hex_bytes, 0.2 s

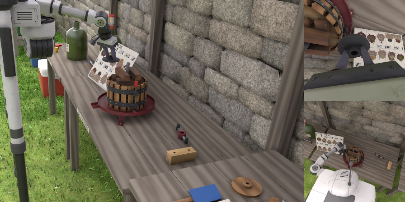R -187 517 1783, 21 93 30, -82 0 57, 39. Base. Camera 794, 3 40 92, 100 -7 0

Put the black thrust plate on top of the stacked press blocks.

7FC6166CD8187F9812FFF800800800
